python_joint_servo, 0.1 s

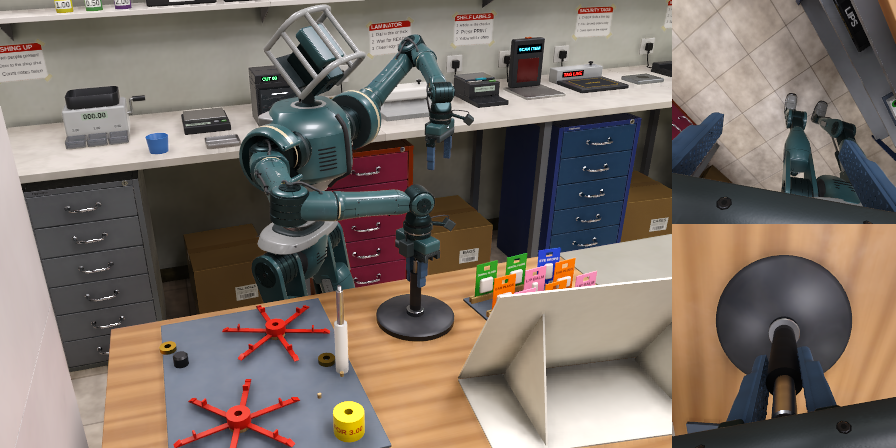R joints 90 47 -95 95 -90 86 162, 490 -235 117, 0 -1 -100, 92 -40 0, 27. L joints -20 126 31 129 -59 74 -129, 328 257 244, 0 0 -100, 0 -100 0, 110. Torso joints 489. Base. Camera 1074 -1483 907, -49 76 -42, 85 53 -3
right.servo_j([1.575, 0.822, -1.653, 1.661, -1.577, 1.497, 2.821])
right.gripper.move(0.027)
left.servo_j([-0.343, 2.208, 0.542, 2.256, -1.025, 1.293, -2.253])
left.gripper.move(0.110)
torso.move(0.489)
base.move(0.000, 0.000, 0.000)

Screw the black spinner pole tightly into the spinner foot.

right.servo_j([1.576, 0.816, -1.651, 1.654, -1.573, 1.507, 2.870])
right.gripper.move(0.000)
left.servo_j([-0.342, 2.207, 0.541, 2.256, -1.026, 1.293, -2.253])
